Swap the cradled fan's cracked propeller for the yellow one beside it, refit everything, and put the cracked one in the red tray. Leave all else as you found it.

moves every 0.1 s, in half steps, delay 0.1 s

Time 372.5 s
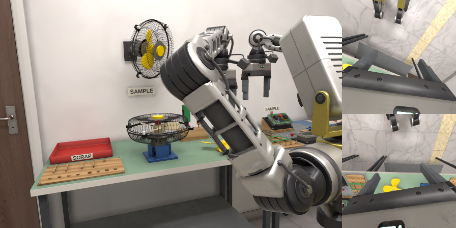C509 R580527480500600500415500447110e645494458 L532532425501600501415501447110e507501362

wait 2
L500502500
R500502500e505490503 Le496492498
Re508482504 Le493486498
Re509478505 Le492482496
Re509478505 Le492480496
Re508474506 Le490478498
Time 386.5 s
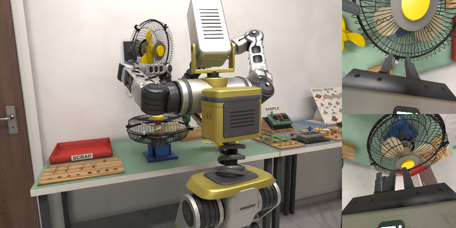C509 R501538546447582522462500408020e597465541 L493547576500600500405500530030e453497514

R445524499 L509540558
R439524499 L493544535501502502500
R441524497 L492540515
R446528498 L494524502
R456530500
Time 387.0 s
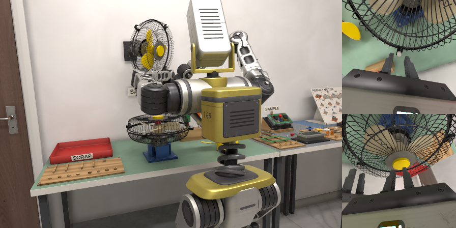C509 R486544546448582522461500408020e580466542 L495557587500600499405500532030e466505521

R476528499e464504494
R494526499
R502524499
R503524500
R503524500
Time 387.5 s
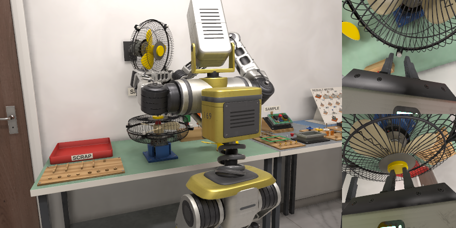C509 R481550546446581522461500408020e572467542 L495557586500600500405500532030e466505521

hold
hold
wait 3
L498500504
L495502504
L497502503
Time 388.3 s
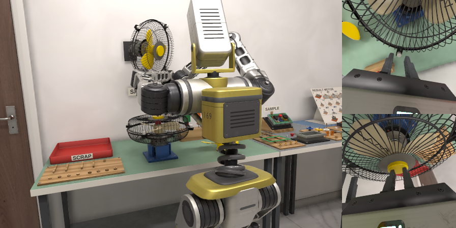C509 R481550546446581523461500408020e572467542 L495557587500600500405500532030e466505521

hold
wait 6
R503526500 L500514503500500500496
L498528504500500500492
R501528502 L498534504
L498530504
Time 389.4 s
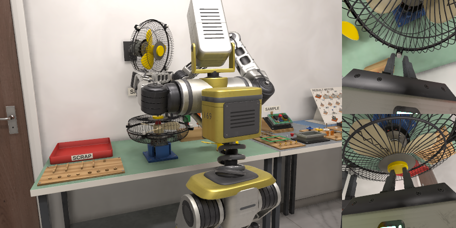C509 R481550546446581523462500408020e572467542 L495560587499600500405499532022e466507522

L500520503
hold
hold
L498502501500500500478
hold
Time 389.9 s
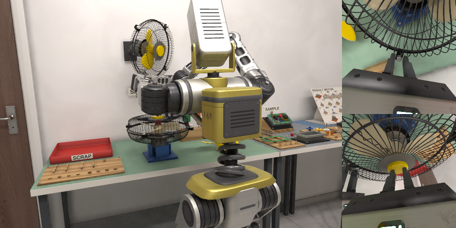C509 R481550546446581523462500408020e572467542 L495564587499600500405499532022e465509522

hold
hold
L498500501e502492499
L498492501
L498482501499500498500
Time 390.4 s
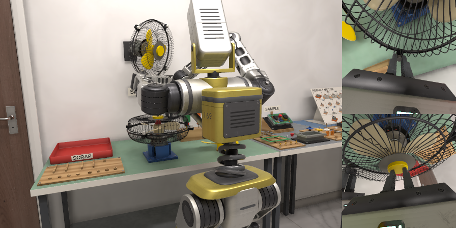C509 R481550546445581523462500408020e572467542 L495564587499600500405499532012e465508522

L500470503
R505524503 L501460504
R508510504 L507450502
R512488498 L510452497
R541470500493506495500 L515442487500498500500
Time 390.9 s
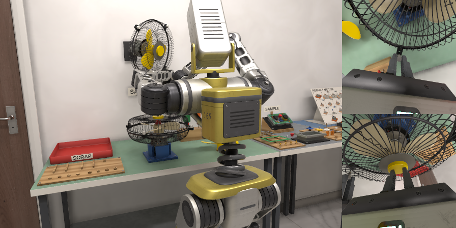C509 R482550546447582522461500408020e572467542 L496555587500600500405500532012e467505521

R571458501488512495500e579488504 L512438474500496500500
R588464502482518494500e589492504 L482458450500490500500e442460471
R582472502480520491500e583502506 L449486426500482500500e401468453
R554484502478522489500e550508507 L430502413499478498500e385480440
R525492502475522489500e515510508 L429504408499480498500e395488434
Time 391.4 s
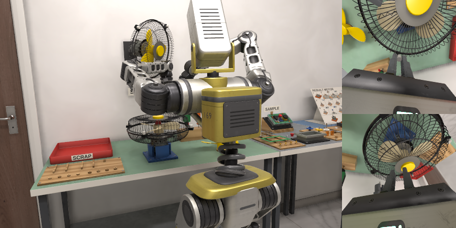C509 R500541546454587518449490415020e591466543 L491545575500600501403499523012e456496515

R507498502474524488500 L429502408497480500500e407492429
R500500503475524489500 L430502410497478500500e416496424
R497502503475524489500 L429502411497478500500e422500419
R496502501475524489500 L429504411497480500500e427506415
R493502501475526489500 L430504410499480498500e435510413
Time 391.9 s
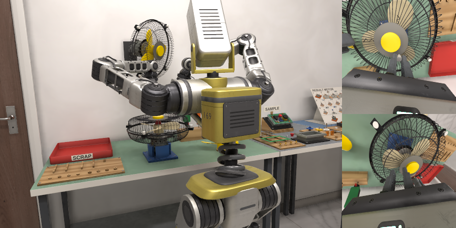C509 R502541547466594505430478432020e590469545 L472544551500600501400500505012e431494495

R491502502475526489500 L430502410500478500500e442512405
R491502502475524489500 L430502410498478501500e449516402
R491502502477524491500 L430502413497480500500e457522401
R490502501477524491500 L431512414497480500500e462530399
R490502501475524489500 L432528416498478501500
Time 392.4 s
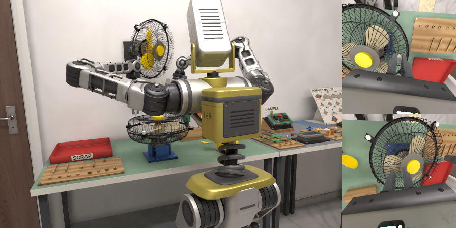C509 R499541547474596491415473455020e584471548 L454545527500600501401500486012e416498470

R488500502475524489500 L441550426500478500500
R488500502477524491500 L450572437499478498500
R488500502477524491500 L456588448497480500500
R490500501475524489500 L462594454498480501500
R490500501475526489500 L464596457501482502500
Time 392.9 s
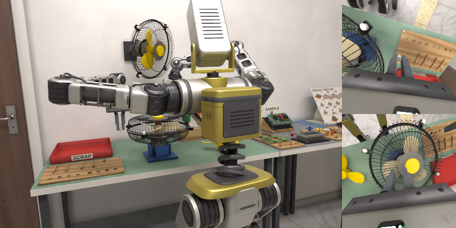C509 R496541548479594474405474482020e578476551 L440562510500600500406500466012e411511446

R490500501477524491500 L467596460500484500500
R491500502481518493500 L476594471500488500500
R494500502486514496500 L487590485500492500500
R497500503493508498500 L495574494
R500500500 L499552498
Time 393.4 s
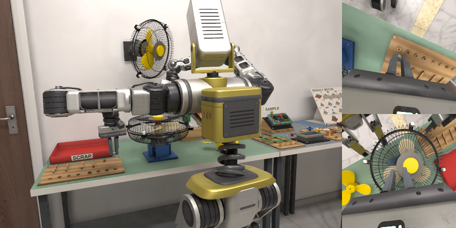C509 R494541548480590462402479503020e575480553 L434587502500600500410500456012e412520435

L500528500
hold
hold
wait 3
L502498499
hold
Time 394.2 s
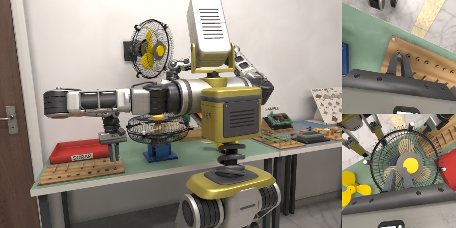C509 R494541548480590461402480503020e575480554 L434592502500600500410500456012e412521436

hold
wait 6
L501514502
L500524503500498500500
L500526503500484500500
L500518500500468500500e497498505
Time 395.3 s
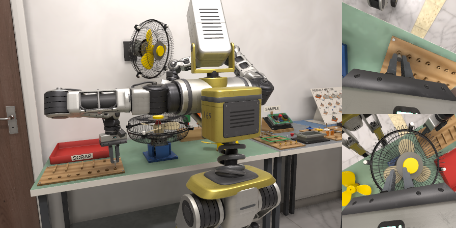C509 R494541548480590461402480503020e575480554 L434594502500600500411500455012e411521437

L502512499500460500500e498496504
L500506500501462502500e498498501
L500504500500478500500
L500500500500492500500
L500500500
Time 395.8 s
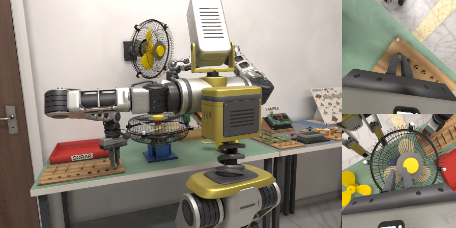C509 R494541548480590461402480503020e575480554 L434597502500600500427500432012e411521438

hold
hold
hold
L500504500
L500506500500500500514
hold
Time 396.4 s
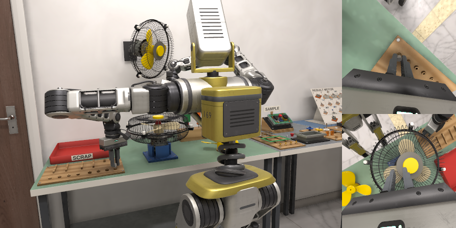C509 R494541548480590461402480503020e575480554 L434598502500600500427500431012e411521438

hold
hold
L500496500
R494502499496504498500 L500478500
R486506499489510496500 L500454500
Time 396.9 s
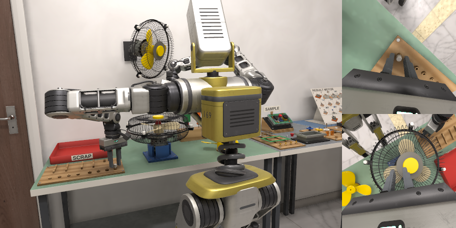C509 R494541548480590461402480504020e574480554 L434596502500600500427500431026e411521438

R476510496484516493500 L503426503
R471514496478522489500 L507404505500498500500
R468514496475524489500e466526503 L516396507500494500500
R468516496474526491500e469528503 L530398511500492500500e497474521
R466514497477524491500 L540400516499490498500
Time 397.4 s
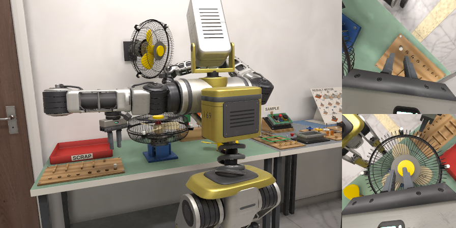C509 R487544547479583449403490524020e568485555 L437575504500600501429500429026e412519436

R469516497478522492500 L548402520497488500500
R477520498485516494500 L555410522497486500500
R489524499492510496500 L563420526500486500500
R497524500 L578440528500484500500
R499524498 L591460531500484500500e517440582
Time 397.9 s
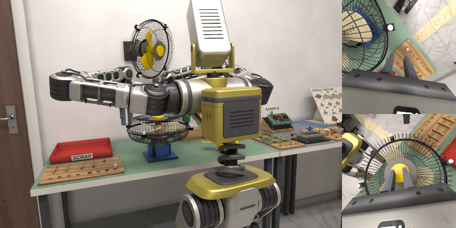C509 R481549546475577441408500539020e562492556 L451551509500600500438500422026e411508448

R498520501 L599482532500486500500e525442589
R498526501 L602496532502486499500e533450592
R498528501 L603502534500486497500e542458598
L603504536500486497503e552460597
L602504538499486498500e562460594
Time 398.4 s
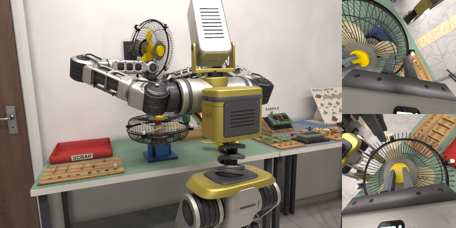C509 R481550546474576440408499539020e562493557 L478547517499600500449500414028e419493473

L600502536502486499500
L602502535502486499500
L603502536500486497500
L602502538500486497500
L598504536502486499500e590482561
